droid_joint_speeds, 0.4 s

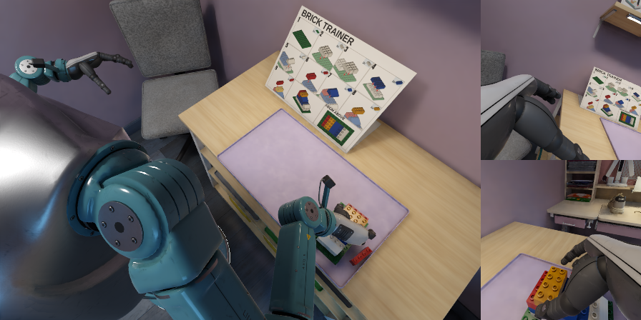R joints -39 43 15 123 -12 -77 148, 279 -560 93, 61 -22 -76, -36 -93 -1, 53, tips 16 1 125, 15 94 125, 7 44 67. L joints -14 33 17 119 95 -53 13, 386 232 220, 5 -91 -41, -100 -2 -8, 96, tips 15 12 123, 21 -106 124, 4 -106 125. Torso joints 358. Base. Camera 22 -382 748, 41 24 -88, 41 -91 -5

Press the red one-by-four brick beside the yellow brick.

[-0.51, -0.29, 0.54, -0.09, -0.07, 1.14, -0.22, 0.45, -0.003, 0.001, 0.000, 0.000, -0.003, 0.000, 0.000, 0.000, 0.009, 0.00, 0.00, 0.00, 0.00, 0.00, 0.00, 0.00, 0.00, 0.000, 0.000, 0.000, 0.000, 0.000, 0.000, 0.000, 0.000, 0.000, -0.001, 0.000, 0.000, 0.000]
